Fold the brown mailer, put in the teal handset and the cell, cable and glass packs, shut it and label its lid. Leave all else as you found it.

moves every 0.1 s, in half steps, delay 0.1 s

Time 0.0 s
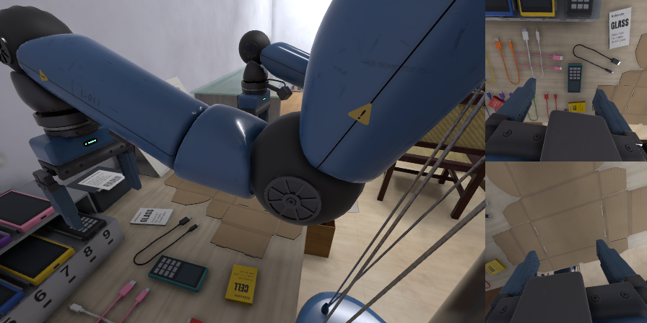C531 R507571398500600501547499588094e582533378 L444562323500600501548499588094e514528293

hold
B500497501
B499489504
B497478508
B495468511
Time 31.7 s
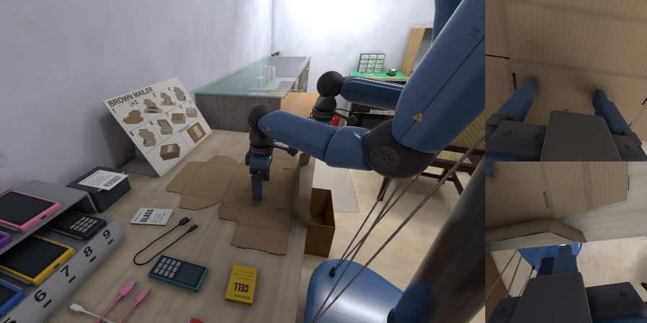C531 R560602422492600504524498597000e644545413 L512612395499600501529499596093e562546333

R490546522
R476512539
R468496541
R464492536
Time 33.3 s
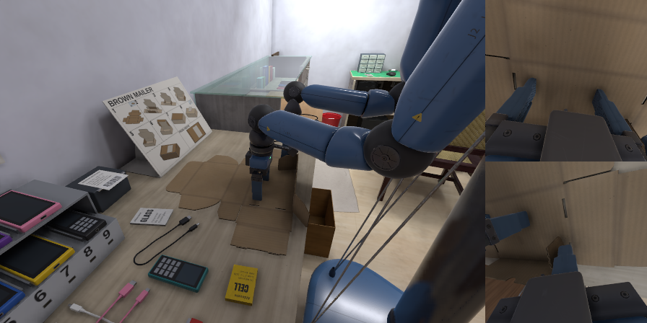C531 R534605423486594470520533592000e618549415 L512612395499600501529499596093e562546333

R499502468494500491500
R506502473497500491500
R508502477
R508502484
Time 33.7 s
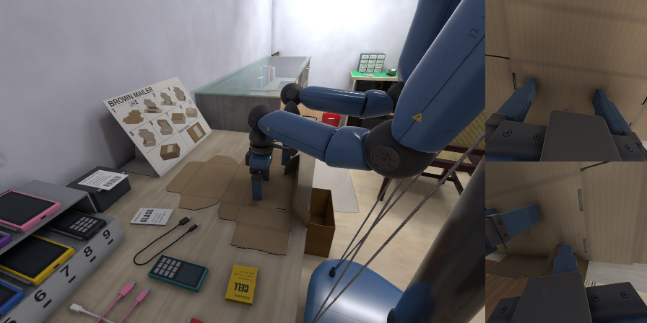C531 R535605416491594467522535591000e617549415 L512612395499600501529499596093e562546333

R506502492
R499502497
hold
hold
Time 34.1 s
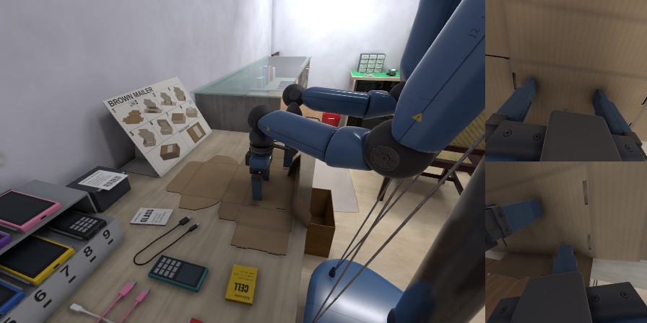C531 R535605414491594466522535591000e618549415 L512612395499600501529499596093e562546333

hold
R489498517501500503500
R481496533501500506500
R486496543499500509500
R497500548499500509500
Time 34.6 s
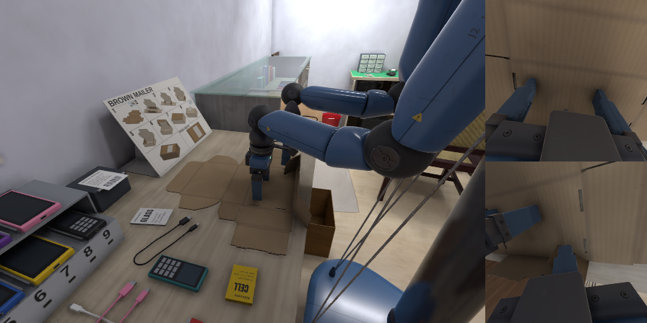C531 R533604418489594467521535591000e616549416 L512612395499600501529499596093e562546333

R508502546496500507500
R516502544492500504500
R528504545491500503500
R532504543487498501500
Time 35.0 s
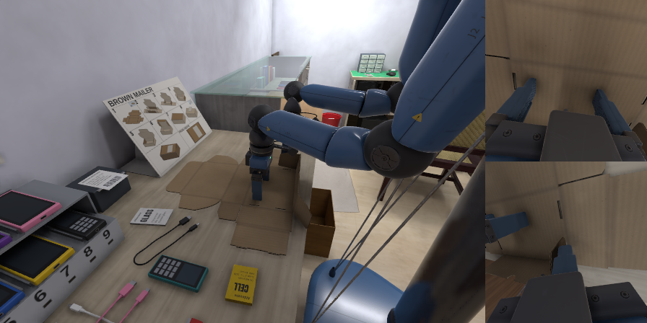C531 R536604429483591462519540590000e617549416 L512612395499600501529499596093e562546333

R504500538481498500500
R469496532478498500500
R470496521486500500500
hold
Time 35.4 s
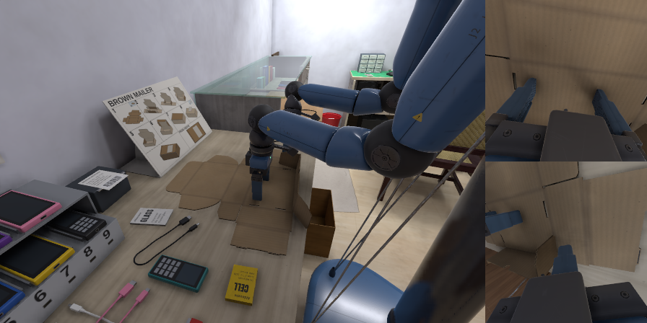C531 R535604437483585450517553583000e609548421 L512612395499600501529499596093e562546333

R497502501500500500500
R498500499
hold
hold
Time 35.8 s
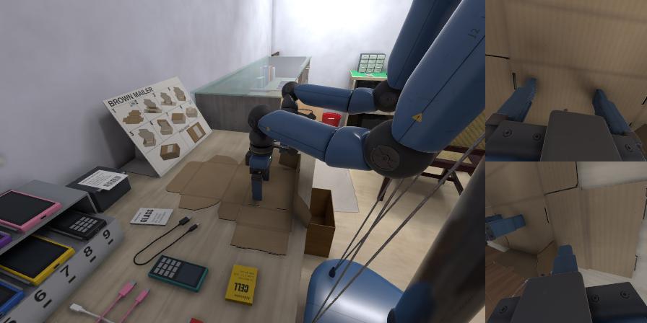C531 R535604437483584449517553583000e609548421 L512612395499600501529499596093e562546333

R487502506496502499536 L504496493500516500460
R477500509492504502500 L506476492499530502460
R475496510491504503500 L503460492498534503460
R476496508489504502500 L507458490498536503500
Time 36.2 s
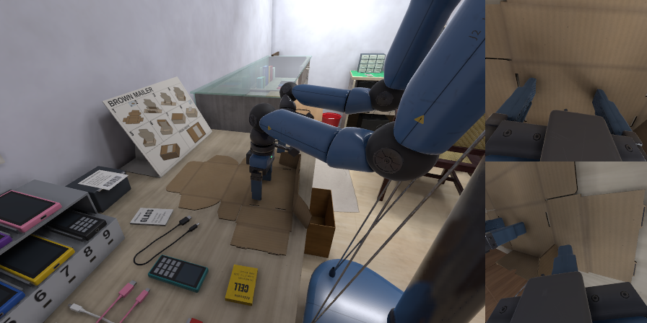C531 R532604438482583447518556581000e607548423 L512610394499600501540500592094e563546332

R475494510489504502500 L514462486499536502460
R475494510492504502500 L520466484499534502460
R473496511492504502500 L523470484498534503500
R473496511491506503500 L525472483498534503500
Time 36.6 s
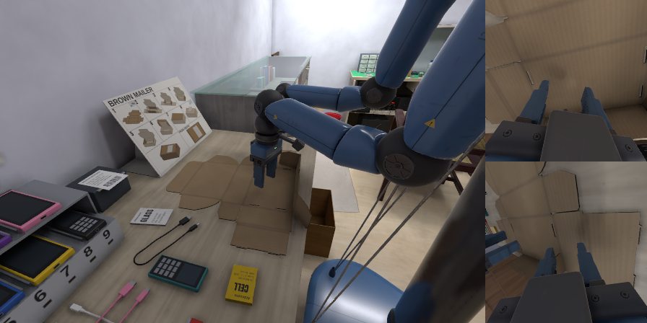C531 R526603441478577441520563575036e600546428 L516600391496600500566502575054e568547327

R476498511489506502500 L525474483498534503500
R475500510490504501500 L525476483499534502500
R475502510492504502500 L527478484497534501500
R475504510492504502500 L528480487498534503500
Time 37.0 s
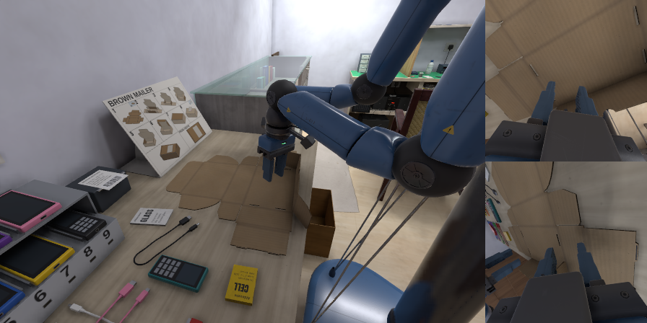C531 R521602443475573436521569570036e596545432 L521595387494600500581504558035e571548323

R473506511492504502500 L529486485498534503500
R475506510491504503500 L527494484499534502500
R476506508491504503500 L525500483499534502500
R476504508490504501500 L528502483498534503500
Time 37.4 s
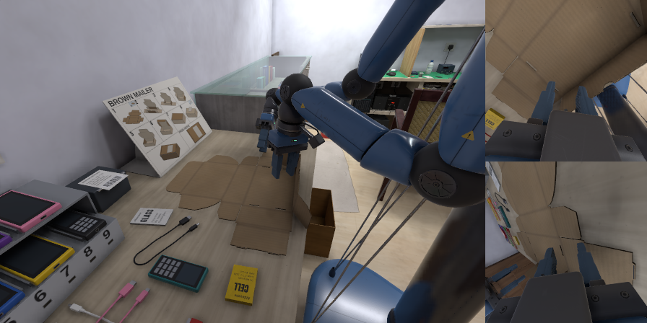C531 R514604445472567431522575563036e589541438 L528592383492600501595507531035e576549317

R475504510492504502500 L528502483498534503500
R475504512492504502500 L527504484499534502500
R476504511492506502500 L526508486499534502500
R479504510492504502500 L521516490498534503500
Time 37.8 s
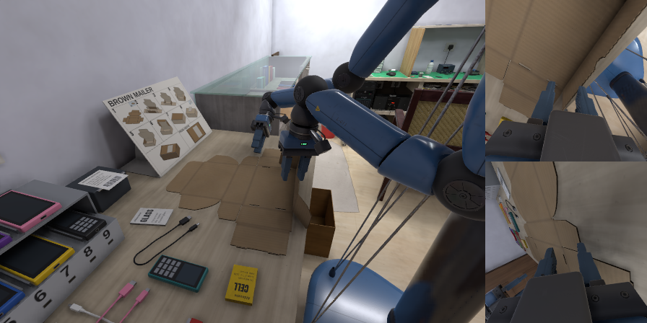C531 R509605447469562428523579557036e584538443 L533592380491600502599509508035e579549312

R488504507494502501500 L511534495498534503500
R496500502 L501550498499530502500
L494564501499522502500
L493568503500514500500
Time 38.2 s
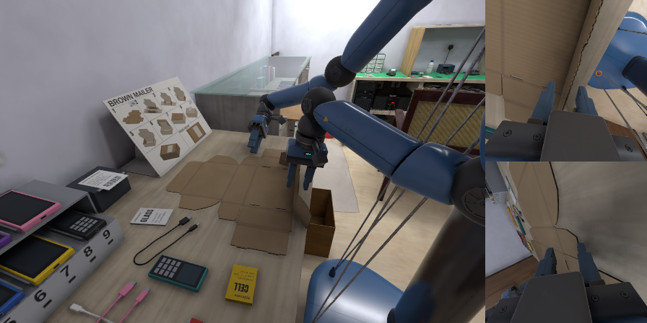C531 R506605449467558426523581553036e580534447 L536599378489599503598511483035e581548307

L496542502500506500500
L499512502
hold
hold
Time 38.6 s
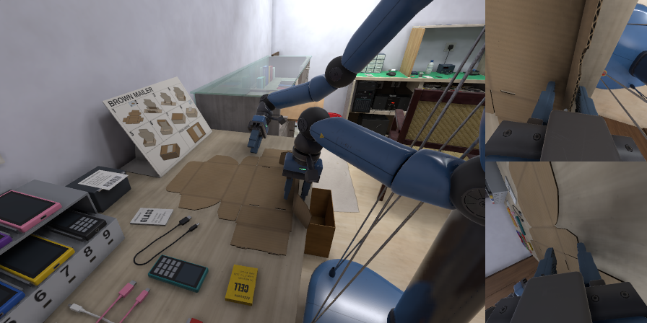C531 R506605449467558426523581554036e580535447 L535609379489599503596511476035e581548308

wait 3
R503498499
hold
L500500500
hold
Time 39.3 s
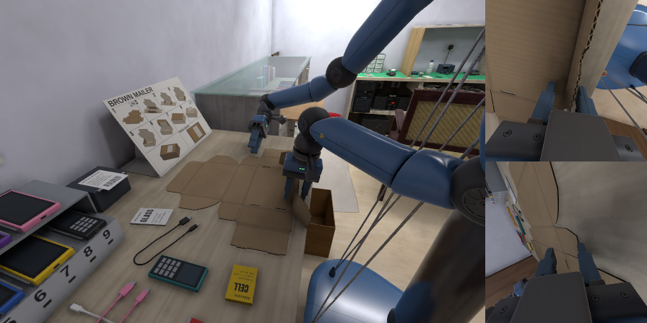C531 R507605448467558426523581554036e580535447 L535609379489599503597512477035e581548308

hold
L501498498500500500464
L503498499
hold
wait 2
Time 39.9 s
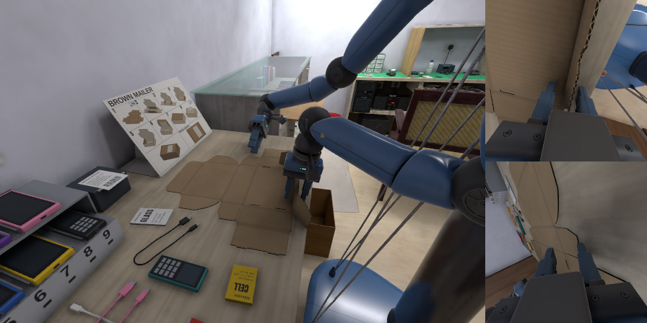C531 R507605448467558426523581554036e580535447 L535609379489599503597512477033e581548308

hold
hold
L501498498
L503486499
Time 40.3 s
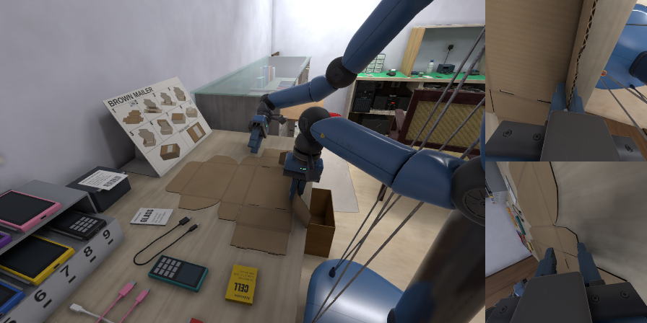C531 R507605449467558426523581554036e580535447 L535609379489599503597512476007e581548308

L503474499503500499500
L501468498506500499500
L498466499506500499500
L497470498
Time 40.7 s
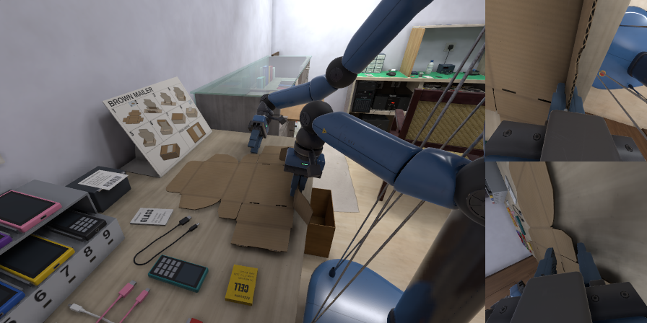C531 R507605449467558426523581554036e580535447 L536604379489599505597512477007e582548307

L497476498503500499500
L497484498
L498492499
L500496500
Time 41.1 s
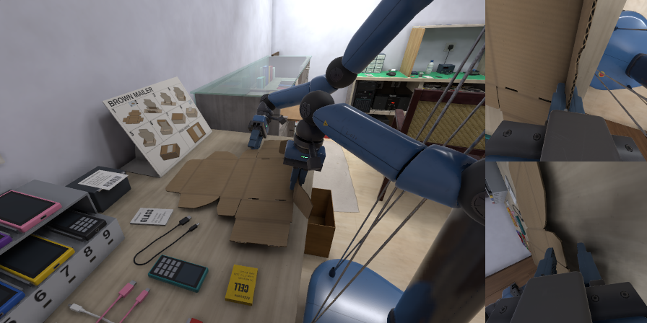C531 R507605449467558426523581554036e580535447 L535599378490599507597512477007e582548306

hold
hold
R497498491
R493496481
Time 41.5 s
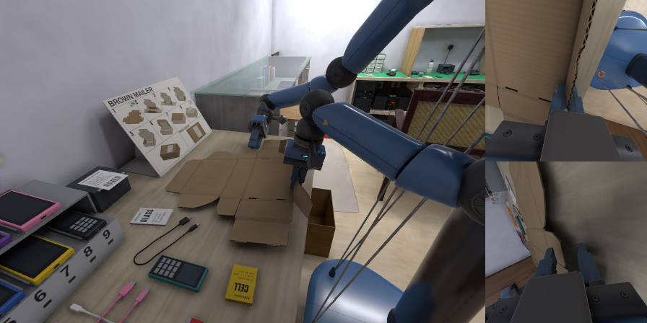C531 R506605448467558426523581554036e580535446 L535598378490599507597512477007e582548306

R493498478
R493498481
R496500488
R497500493 L500502500
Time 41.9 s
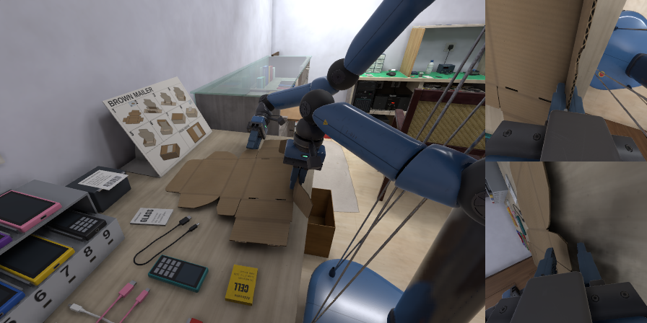C531 R505605444467559426523581554036e581536444 L535598378490599507597512477007e582548306

R499500497 L502512501
L503524502498500499500
L506532502497500501500
L504534501497500501500
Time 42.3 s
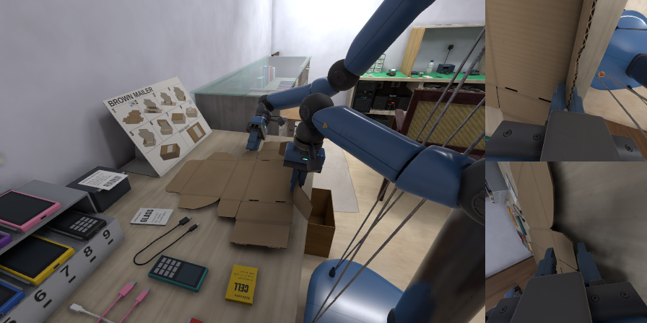C531 R505605444467558426523581554036e581536443 L535601378490599507597511477007e582548307

L502528501497502501500
L499520502497502501500
L500514500497500501500
L500508500497500501500
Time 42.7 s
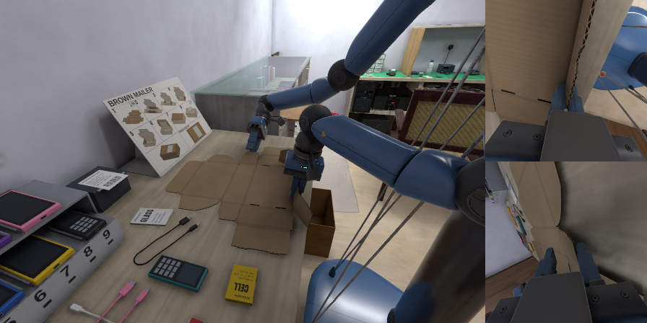C531 R505605444467559426523581554036e581536443 L535608379489599505597511477007e582548307

hold
hold
R499496494497496512473
R498492489495492523500
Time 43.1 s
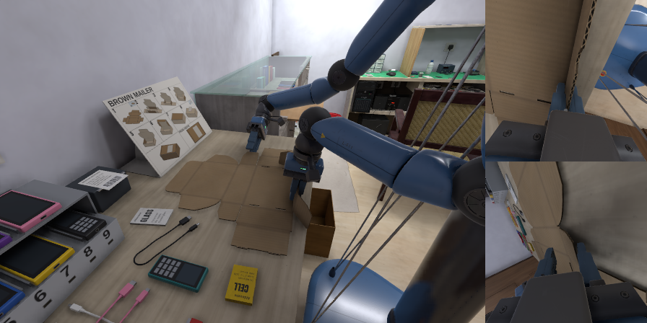C531 R505605444467558426523581554036e581536443 L535609379489599504597511477007e581548307

R498492484496494517500 L502500501
R498494484497498505500
R499498487497500501500
R499502490
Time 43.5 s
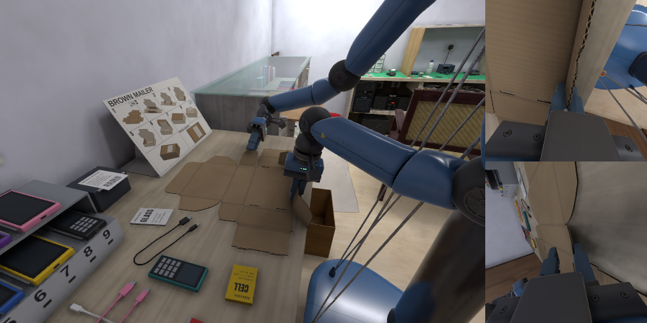C531 R504603441464552423512585552020e582537443 L536609379489599503597511477007e581548307

R497508486
R495512485503500499500 L500500500
R496518488508502498500
R498520492512504500500
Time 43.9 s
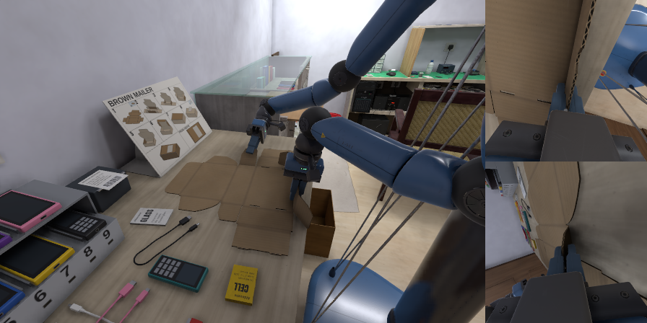C531 R503605438464554424512584553009e582538441 L536609379489599503597511477007e581548308

R502508494511502512500
R504496498510500525500
R508492498506498530500
R508492498506496530500
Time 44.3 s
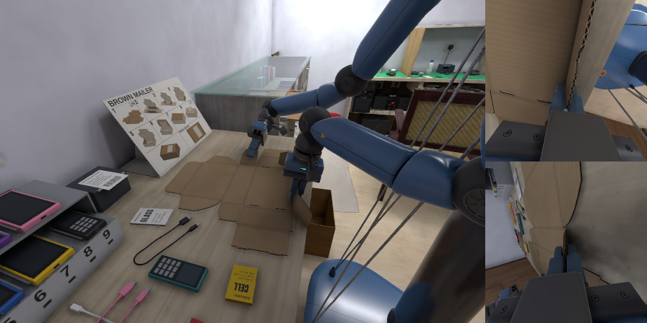C531 R504607437456555428503580559009e589541437 L536609379489599503597511476007e581548308

R507492497506494530500
R507494497507490529500
R508496498507486526500
R509498497507484526500
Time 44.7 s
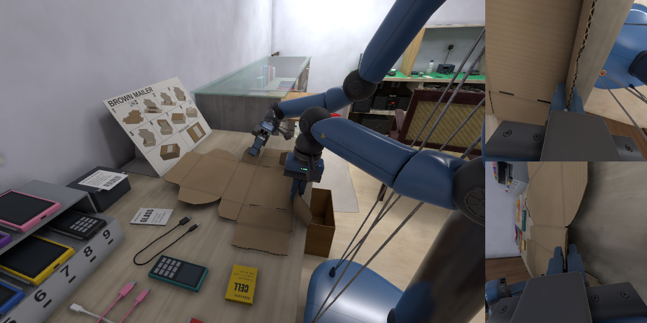C531 R505605437449549429485576563011e592543435 L536609379489599503597511476007e581548307

R511498495507480526500
R512498496507478522500
R512498496508476520500
R512500496508474517500
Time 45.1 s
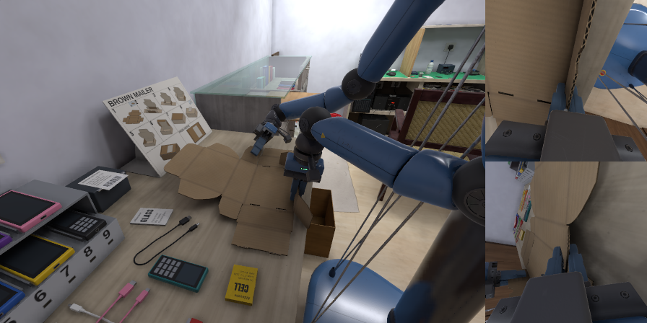C531 R507604437450543425464568564013e591542437 L536609379490599503597511476007e581548307

R509500497505482511500
hold
hold
R502500497502496501500
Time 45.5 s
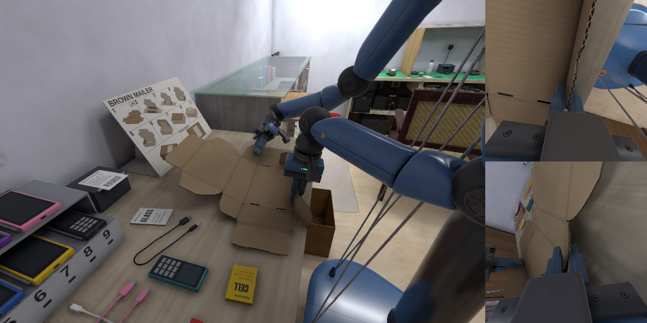C531 R508604437454542422452563561014e588541439 L536609379490599503597511476007e581548307

R502502497502496501490
hold
R505504496503494502500
R507504497509486508494
R508502503514476514500
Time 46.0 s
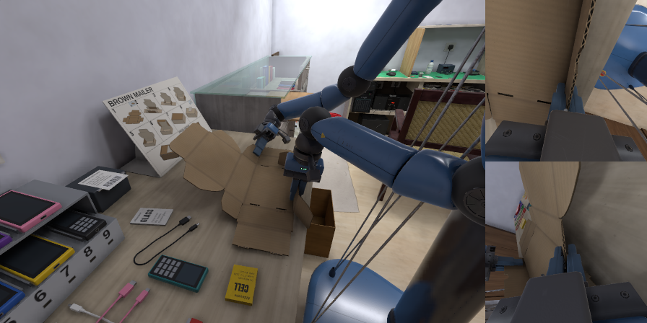C531 R509605436455542421450562561007e588540439 L535609379489599503597512478007e581548308

R507500504518472517500 L501500498500506500500
R507500504519472518500
R505500503519474518500
R504500505521474519500
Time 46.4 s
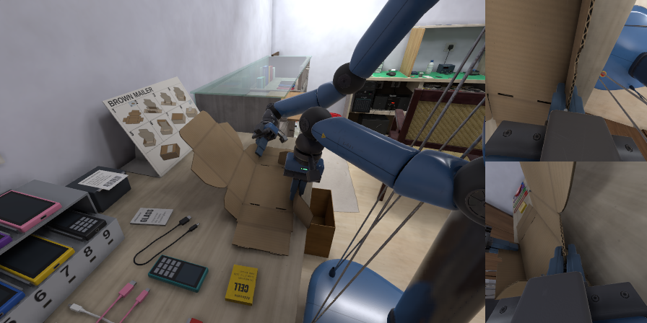C531 R510605437464545418434550556009e585539442 L536609379489599504597512477007e582548307

R504502505522476522500
R502504504522476522500
R503504502523478520500
R503502502523480520500
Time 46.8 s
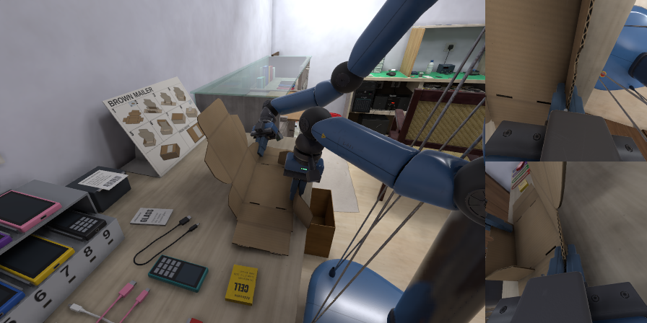C531 R512605437472551418419533548008e583538442 L536609379489599505597512477007e582548307

R502502504523482523500
R502504504522484524500
R499504504522484524500
R499502504522486522500
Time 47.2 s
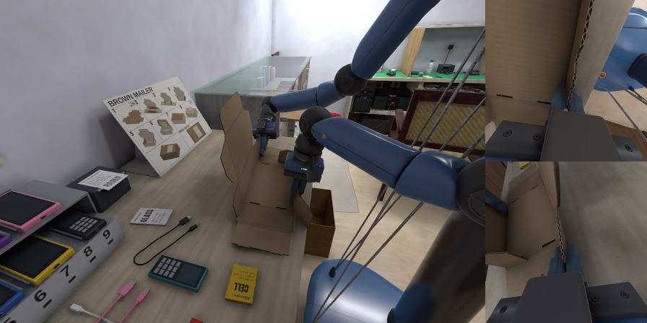C531 R513605437474558423409512540007e586540439 L536608379489599506597512477007e582548307

R499500504516490513500
R499502502508496506500
R499502502
hold
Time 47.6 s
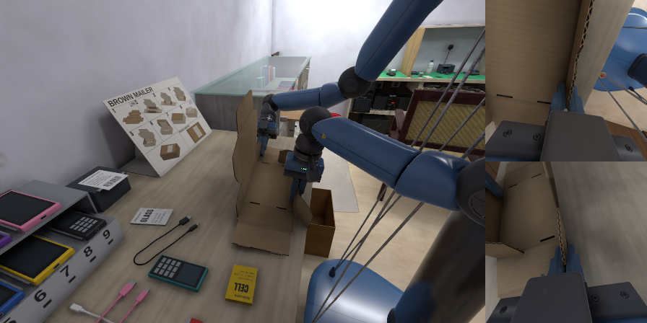C531 R513606438473562426406500534007e588541437 L536608379489599506597512477007e582548307

R499500502503498502500
R496502502507492512500
R496502502509486523500
R495502504510482528500
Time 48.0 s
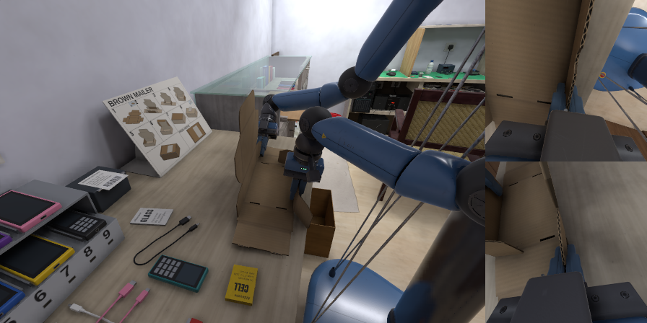C531 R513606438473562426405496532007e588541437 L536608379489599506597512477007e582548307

R493504503509482530500
R493504503509484530500
R493502503512484529500
R492502504512484529500
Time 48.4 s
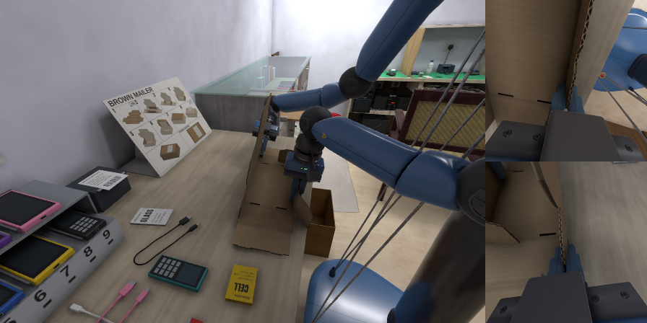C531 R513606438470560426405476519008e589541437 L536608379489599506597512477007e582548307

R492502504511484531500
R495502504512486532500
R495502504514488533500
R496502502515488532500
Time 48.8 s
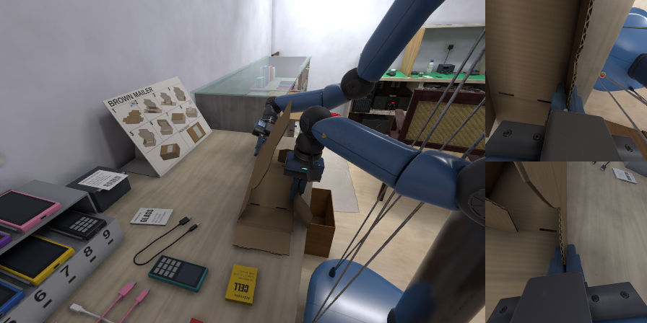C531 R512607438466559427411455505008e590542436 L536608379489599505597512477007e582548307

R498500503515488532500
R498500503513490530500
R499500502513490528500 L501506498
R499500502510494521500
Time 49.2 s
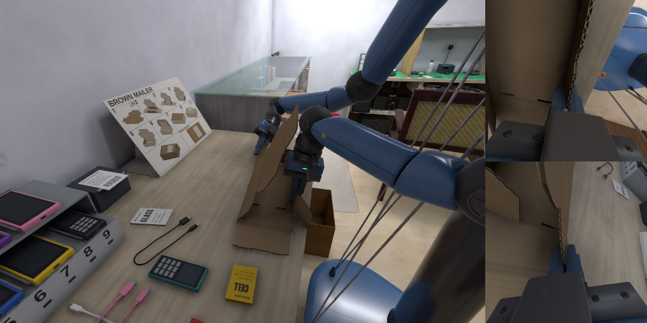C531 R511607438458558430424435492008e594544433 L536608379489599505597512477007e582548307

hold
hold
hold
hold
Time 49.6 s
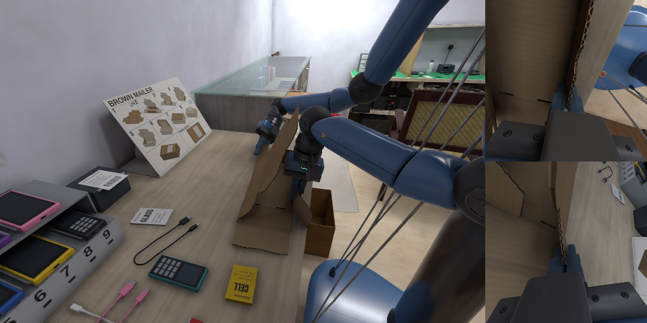C531 R511607439456557431428432489008e595544433 L536608379489599504596512476007e581548307

hold
R500498500494504491500
R503498499488510478500
R503500499486514474500
